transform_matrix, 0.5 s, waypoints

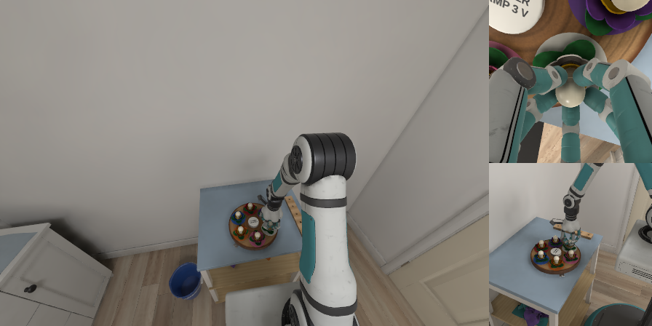R 478 -19 73, 0 0 -100, -44 -90 0, 23, tips 0 -18 146, 17 -6 146, 12 16 146, -12 17 147, -19 -6 146. Base. Camera 28 176 873, 77 -10 -63, -13 -99 0
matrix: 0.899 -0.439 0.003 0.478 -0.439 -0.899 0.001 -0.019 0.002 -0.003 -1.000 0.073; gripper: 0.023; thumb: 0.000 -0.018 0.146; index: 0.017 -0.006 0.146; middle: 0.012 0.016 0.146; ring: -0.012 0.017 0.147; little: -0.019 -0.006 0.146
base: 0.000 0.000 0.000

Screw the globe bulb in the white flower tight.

matrix: 0.170 -0.985 -0.004 0.476 -0.985 -0.170 -0.001 -0.021 0.000 0.004 -1.000 0.073; gripper: 0.008; thumb: 0.000 -0.010 0.142; index: 0.006 -0.001 0.140; middle: 0.004 0.007 0.140; ring: -0.005 0.005 0.140; little: -0.008 -0.002 0.140
